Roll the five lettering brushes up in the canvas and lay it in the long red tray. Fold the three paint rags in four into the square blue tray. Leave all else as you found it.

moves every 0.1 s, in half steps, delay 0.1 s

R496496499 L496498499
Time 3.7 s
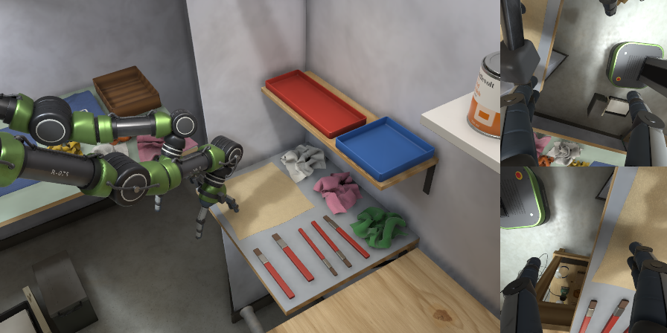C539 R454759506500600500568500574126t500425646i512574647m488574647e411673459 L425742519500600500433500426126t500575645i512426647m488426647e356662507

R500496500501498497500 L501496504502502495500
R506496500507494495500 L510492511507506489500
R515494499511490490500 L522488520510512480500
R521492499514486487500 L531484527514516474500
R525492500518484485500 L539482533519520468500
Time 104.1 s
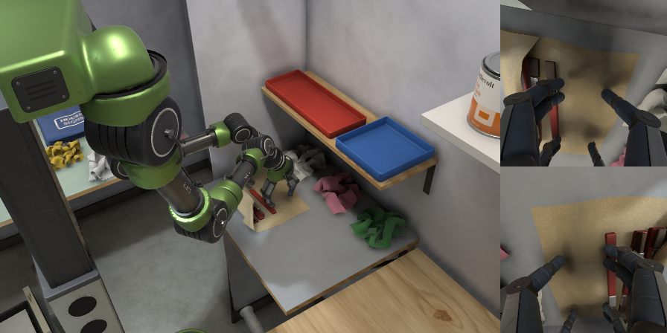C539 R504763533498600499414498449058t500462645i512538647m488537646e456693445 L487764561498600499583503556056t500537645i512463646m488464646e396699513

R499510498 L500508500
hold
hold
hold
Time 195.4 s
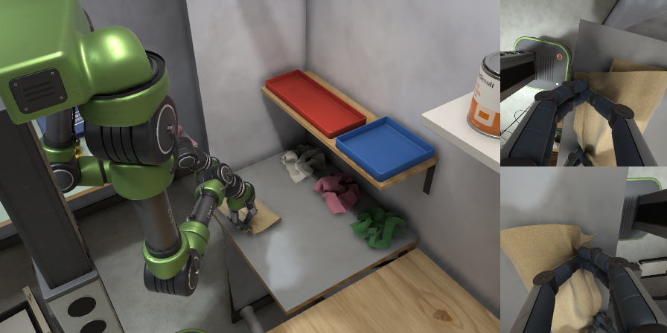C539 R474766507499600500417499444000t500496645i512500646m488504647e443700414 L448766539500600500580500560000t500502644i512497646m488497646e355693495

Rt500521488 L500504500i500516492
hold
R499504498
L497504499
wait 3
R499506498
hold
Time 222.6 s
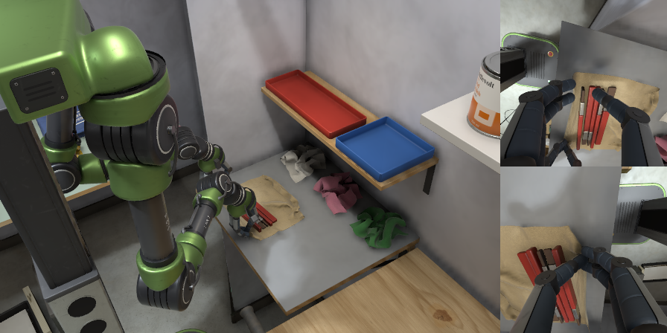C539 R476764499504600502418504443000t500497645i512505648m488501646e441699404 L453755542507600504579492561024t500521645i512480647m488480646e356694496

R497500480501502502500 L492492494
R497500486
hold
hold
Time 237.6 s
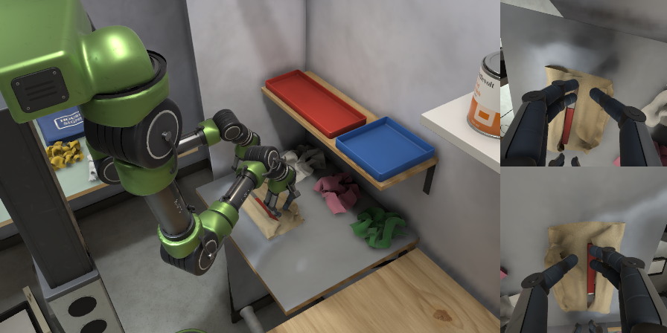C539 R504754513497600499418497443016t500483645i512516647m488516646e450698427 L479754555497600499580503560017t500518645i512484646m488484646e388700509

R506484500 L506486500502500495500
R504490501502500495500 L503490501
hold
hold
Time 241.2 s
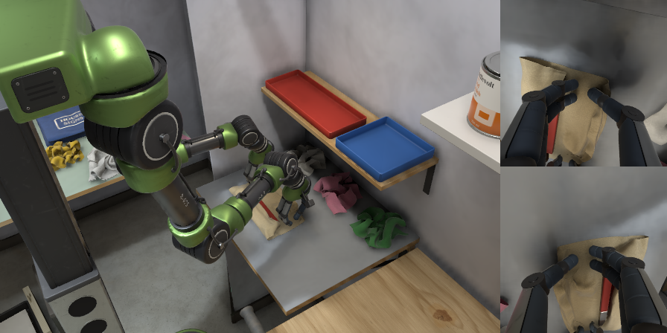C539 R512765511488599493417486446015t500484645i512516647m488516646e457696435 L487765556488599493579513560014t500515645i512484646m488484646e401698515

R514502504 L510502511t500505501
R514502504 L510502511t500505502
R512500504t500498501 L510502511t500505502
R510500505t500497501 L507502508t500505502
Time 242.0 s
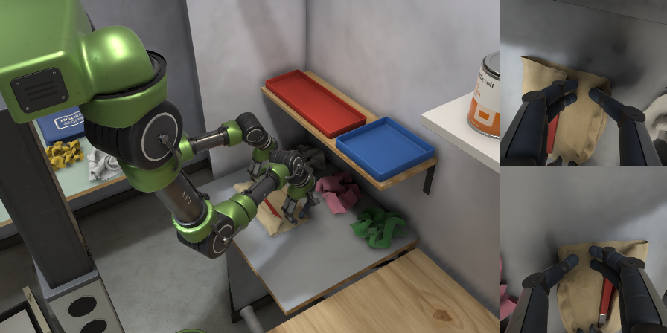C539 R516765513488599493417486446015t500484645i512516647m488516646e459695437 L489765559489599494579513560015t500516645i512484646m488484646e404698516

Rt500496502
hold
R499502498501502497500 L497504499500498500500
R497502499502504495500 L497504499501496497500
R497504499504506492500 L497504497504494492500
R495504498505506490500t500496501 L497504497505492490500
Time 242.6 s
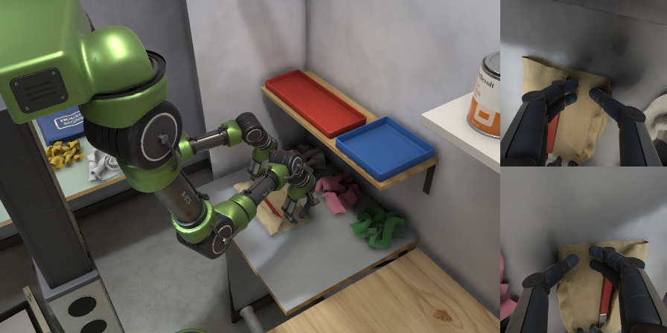C539 R516765513490599494416488447015t500484646i512516647m488516646e458695436 L489765559490599494579512561016t500517645i512484646m488484646e403698516

R495504498507508489500 L496504495507490489500
R495504498506508487500 L496504495507490489500
R495504498506508487500t500496501 L498504494507490489500t500505502
R496504499507506489500 L497504497507492489500
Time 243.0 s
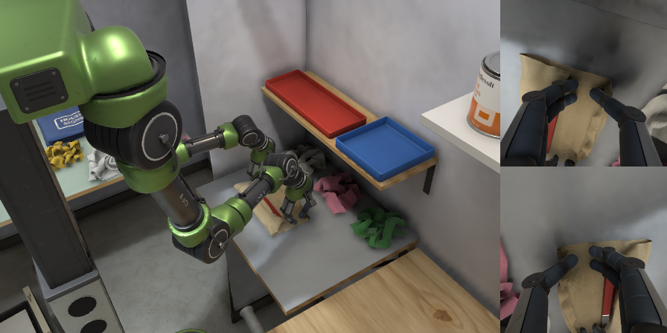C539 R516765513496600498413495450016t500483646i512516647m488516646e456696434 L489765559496600497576505565017t500518646i512484646m488484646e399699514

R496504499505506490500 L499504496506492492500
R497504499504506492500 L497504497504494494500
Lt500503501
Rt500498501
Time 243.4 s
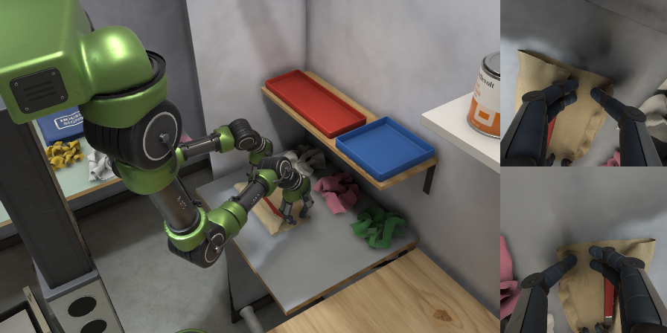C539 R515766513501600501412501453017t500482646i512516647m488516646e454697432 L489765559501600500573499568018t500519646i512484646m488484646e397699513

Lt500502500
L499504498500500500500t500501500
Rt500499500 Li500499501
hold
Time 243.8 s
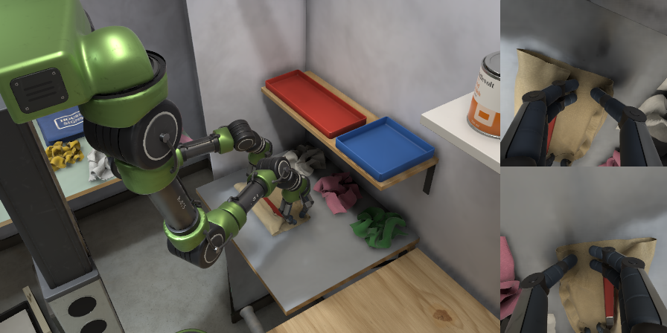C539 R515766513502600501412502453017t500482646i512516647m488516646e454697432 L489765559501600500573499568017t500519646i512484646m488484646e397699513

Lt500501500
hold
R499504498 Lt500500501
hold
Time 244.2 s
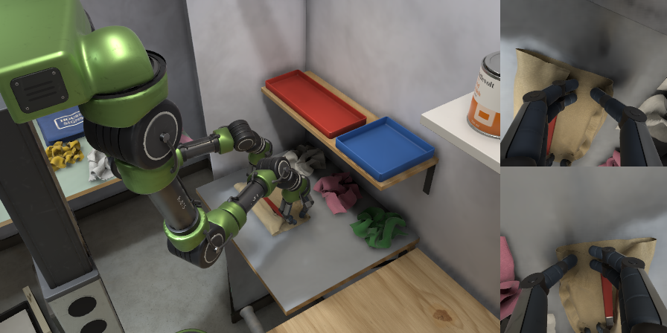C539 R515766513502600501412502453017t500482646i512516646m488516646e454697432 L489765559501600501573499568017t500518646i512484647m488484646e397699513

hold
Rt500500501 L497504499t500499500
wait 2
R497504497t500499500
hold
Rt500495500i500504500m500504500 Lt500504499i500496499m500497500
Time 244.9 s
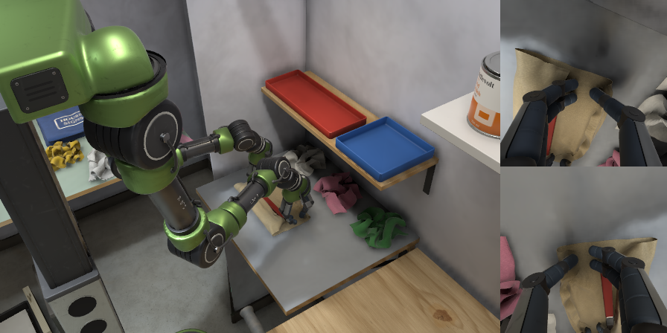C539 R516766513502600501412502453016t500483646i512516646m488516646e454697432 L489765559502600501573498568017t500517646i512484647m488484646e397699513

R499504498t500485500i500515500m500513500 L500504500t500514499i500486499m500488500
R502504499t500478500i500522500m500520500 L503504501t500521499i500479499m500484500
R504504501t500479499i500522500m500521500 L503502503t500521499i500479499m500485500
R504504501t500485499i500517500m500517500 L503502503t500515499i500484499m500487500
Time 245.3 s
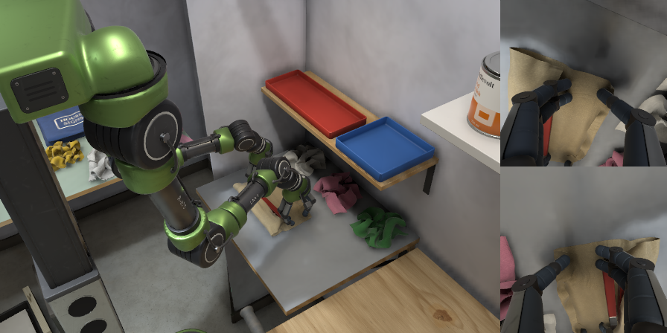C539 R516766513502600501412502453050t500464645i512532646m488531646e454697432 L490766559501600500573499568049t500535645i512468646m488472646e397699513

R504504501t500496500i500512500m500512500 L503502503t500505500i500490500m500490501
R504504501t500508500i500497500m500496500 L503504503t500494500i500503500m500503500
R504504501t500519498i500485499m500485499 L503504503t500483499i500514500m500512499
R504502501t500525494i500477497m500477496 L504504505t500476496i500521498m500519497
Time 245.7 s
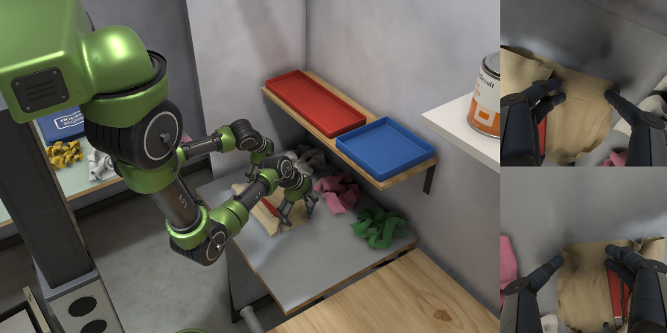C539 R517766514501600500412501453050t500467645i512535645m488533646e455697433 L491766560501600500573499568050t500534644i512464645m488470646e398699514

R507502502t500520495i500481497m500481497 L506502504t500480495i500519497m500517496
R508502504t500510498i500488499 L506502506t500488497i500513498m500511498
R508502504t500501502i500495501m500496501 L506502504t500498501i500506501m500505501
R505502502t500497503i500499502m500499502 L506500504t500502503i500501502m500501502
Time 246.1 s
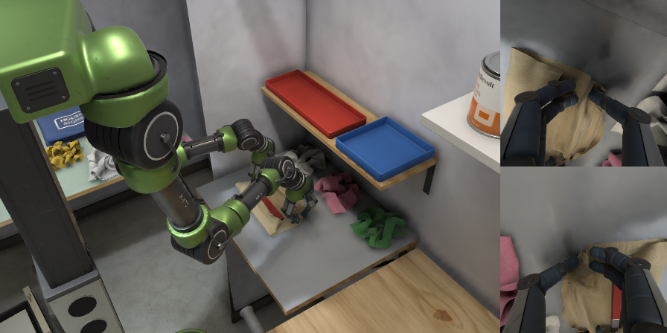C539 R518766515501600500411501454014t500485641i512516643m488515643e456696434 L492766561501600500573499568014t500515641i512482643m488487643e400698514

Rt500497503 Lt500504503
Rt500497502m500500502 Lt500503502m500499501
Ri500501501m500501501 Li500500501m500499501
Ri500501502 Lt500503501i500499501m500499501
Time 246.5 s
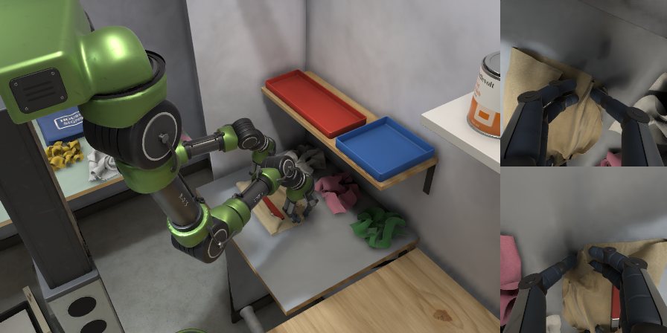C539 R519766515501600501411501453017t500481644i512516645m488515645e456696435 L492766561501600500573499568018t500518643i512481645m488486645e400698515

Rt500498500m500501501 Lm500499501
Rt500498501i500502501m500501501 Lt500503501i500499501
Rt500494501i500509501m500510501 Lm500499501
Rt500487501i500519501m500521501 Lt500503501i500499501
Rt500486501i500522501m500523501
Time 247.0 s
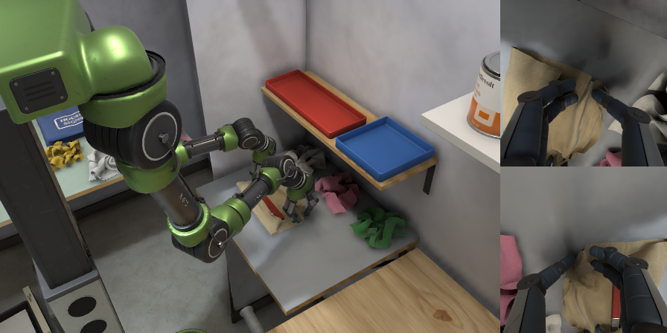C539 R519766515501600501411502453030t500475645i512522645m488522645e456696435 L492766562501600500573499568020t500521644i512481646m488485646e401698515

Rt500488500i500520501m500521501 Lt500502501i500499501m500499501
R497506497t500496500i500515501m500515501
hold
Rt500502500i500506501m500506501
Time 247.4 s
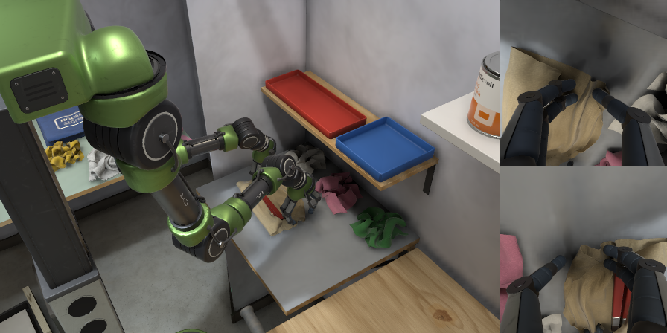C539 R519766515501600501411501453057t500465645i512539646m488539646e457696435 L492766562501600500573499568021t500521645i512480646m488485646e401698515

Ri500503501m500503501
Rt500501500i500501501m500501501
Ri500499502m500499501
Ri500498502m500498501
Ri500497501m500497501
Ri500496501m500496500
Ri500496501m500495500
Ri500495501m500495500
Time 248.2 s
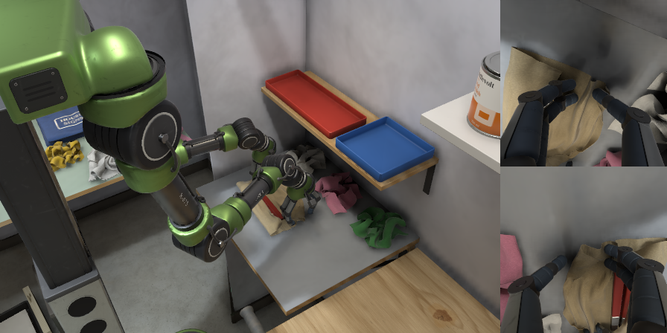C539 R519766515501600500411501454054t500466645i512538647m488537647e457696435 L492766562501600501573499568021t500521645i512481646m488485646e401698515

R499500498i500494500m500495500 L497498497
R499492498i500493500 L497490497
R497480497i500493500 L496478495
R495466498502498499500i500495500m500500499 L496466495500502500500
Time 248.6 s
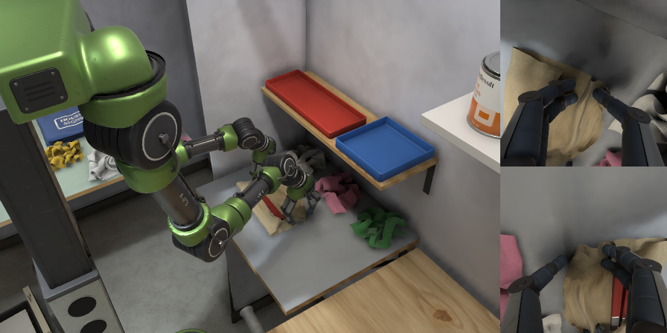C539 R519765515501600500411501454049t500466645i512533647m488532647e456696435 L492765561501600500573499568023t500522645i512480646m488485646e400698514

R492458496502496499500i500499500m500501500 L495458491500506500500
R490456495500494500500i500502500m500501500 L492456490500510500500t500507500i500492500m500488500
R489460493498494501500 L492458490501512502500t500511500i500488500m500483500
R489462493498492501500 L494464489501514502500
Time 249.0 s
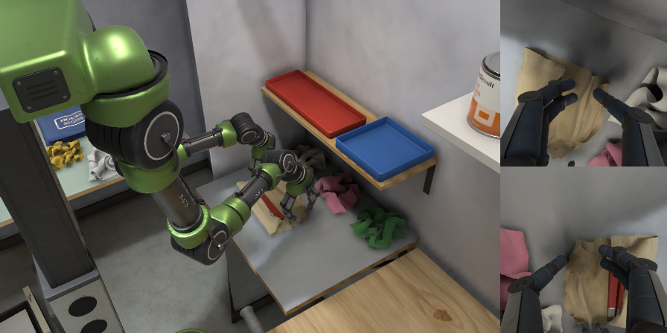C539 R518759514501600501412501452049t500466645i512531647m488532647e455697433 L492759560501600500575499566031t500526645i512476647m488479647e398699514

R492470494 L495470491499512503500
R494476496501494502500 L497476492498510501500
R497484497
hold
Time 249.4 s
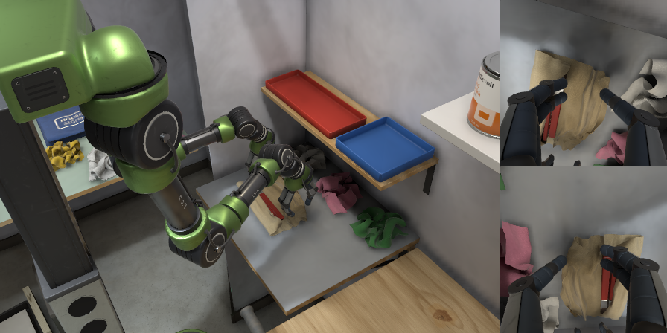C539 R517754514500600500414500449049t500466645i512532647m488532647e454697432 L491754559500600500579500561048t500533645i512468646m488468647e398699513

hold
hold
hold
R499502503499508498500 L503502501502500499500
R501506508501516497500 L508504506503500497500
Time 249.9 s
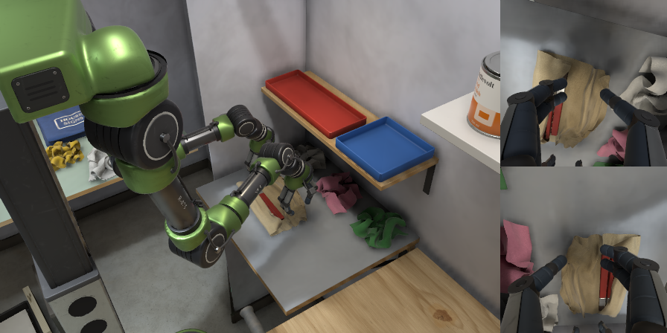C539 R517754514500600500414500448049t500466645i512532647m488532647e455697432 L491754559500600500580500560048t500533645i512468646m488468647e398699513

R501508515501526497500 L516508509
R503512520503534497500 L519510512502500495500
R503512522503540497500 L522512515504500494500
R503514522503542497500 L525514517504500494500
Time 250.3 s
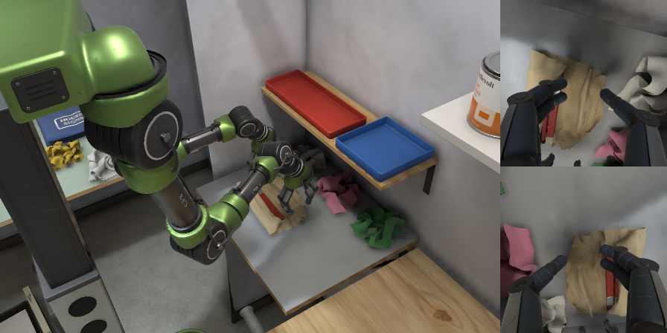C539 R517755516501600501408502461049t500466645i512532647m488532647e456696435 L493755561502600501580498560048t500533645i512468646m488468647e399698514

R504514524502540495500 L524516515504500494500
R505518521502536495500 L522520514502500495500
R506522517503528497500 L517524511502500495500
R504528511501518497500 L514526510
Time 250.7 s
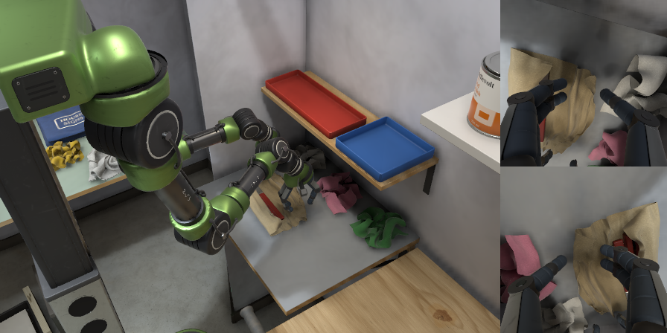C539 R518758520504600502402504482049t500466645i512532647m488532647e457694441 L497758564505600503580494560048t500533645i512468646m488468647e402698516

R505530507502510499500 L511528507
R503530503 L510528505
R503526501 L507524502
R502520499 L505518502
